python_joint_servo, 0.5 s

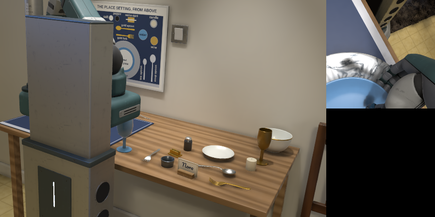R joints -70 44 119 17 -129, 244 371 45, 56 19 -81, -77 -26 -59, 29, tips 15 25 124, 21 70 125, 5 68 123. Torso joints 668. Base. Camera -804 -706 583, 84 46 -29, 50 -87 6
arm.servo_j([-1.223, 0.769, 2.085, 0.291, -2.247])
arm.gripper.move(0.029)
arm.move_thumb(0.015, 0.025, 0.124)
arm.move_index(0.021, 0.070, 0.125)
arm.move_middle(0.005, 0.068, 0.123)
torso.move(0.668)
base.move(0.000, 0.000, 0.000)

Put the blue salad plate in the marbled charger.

arm.servo_j([-1.220, 0.547, 2.189, 0.404, -2.258])
arm.gripper.move(0.036)
arm.move_thumb(0.015, 0.024, 0.124)
arm.move_middle(0.004, 0.077, 0.126)
